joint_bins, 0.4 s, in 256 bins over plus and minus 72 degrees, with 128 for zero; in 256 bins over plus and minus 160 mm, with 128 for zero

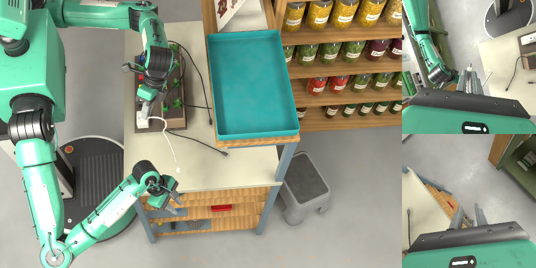R joints 2 59 0 127 39 -98 -119, 484 -478 202, 38 -27 -89, -58 -82 1, 28. L joints 89 -11 -62 79 102 -97 59, 431 -243 457, -32 -32 -89, 48 75 -45, 11. Torso joints 717. Base. Camera 512 -987 1649, 6 47 -88, 99 -15 -1

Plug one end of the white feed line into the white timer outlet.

128 128 128 128 128 128 128 64 128 128 128 128 128 128 128 1 128 128 128 128
